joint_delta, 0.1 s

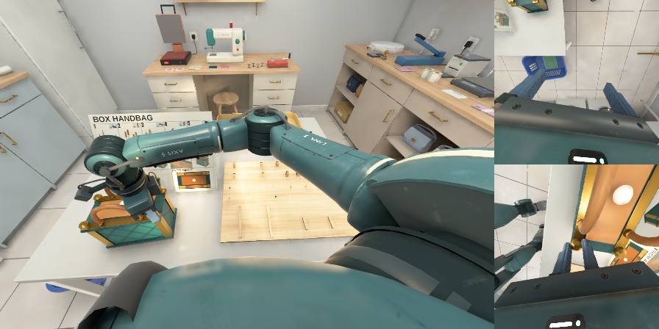R joints 77 3 -87 82 -103 91 -16, 429 64 152, 0 0 -100, 100 8 0, 21. L joints 135 67 -114 80 -76 110 -118, 431 469 426, 1 -1 -100, -78 63 -1, 110. Torso joints 475. Base. Head -29 46. Camera 100 -39 584, 61 -34 -72, -49 -87 0

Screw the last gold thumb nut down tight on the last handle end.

R486500515500485510773479 E501500
